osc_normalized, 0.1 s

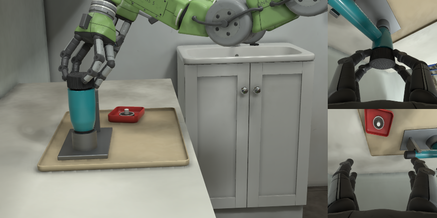R 580 -232 204, 44 -2 -90, 3 100 0, 126, tips 18 -75 147, 18 74 146, -18 74 147, -18 -74 146. L 627 14 173, 31 38 -87, -78 63 0, 42, tips 19 29 146, 18 -29 146, -18 -30 146, -18 30 146. Base. Camera 492 1083 384, -4 -96 -26, -100 5 -2

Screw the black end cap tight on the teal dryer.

[0.000, 0.000, 0.000, 0.000, 0.000, 0.000, -1.00, 0.000, 0.000, 0.000, 0.000, 0.000, 0.000, 0.000, 0.000, 0.000, 0.000, 0.000, 0.000, -0.005, 0.006, 0.001, -0.009, -0.009, -0.256, 0.56, 0.000, 0.000, 0.000, 0.000, 0.000, 0.000, 0.000, 0.000, 0.000, 0.000, 0.000, 0.000, 0.000, 0.000, 0.000]
